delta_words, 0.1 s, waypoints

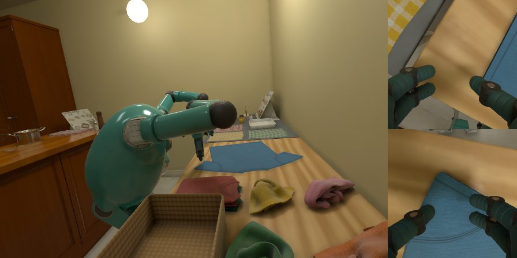R -8 316 967, 0 100 0, 0 0 100, 39, tips 0 -29 145, 12 27 146, -12 27 146. L 72 298 1359, 8 99 -6, 33 -8 -94, 39, tips 0 29 145, 12 -28 146, -12 -28 146. Base. Camera 1156, -2 18 98, 99 12 0

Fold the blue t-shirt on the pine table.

R right 0 close 1t500500500i500500500m500500500 L left 1 down 8 near 7 tipaway 0 open 1t500500500i500500500m500500500 B500500500
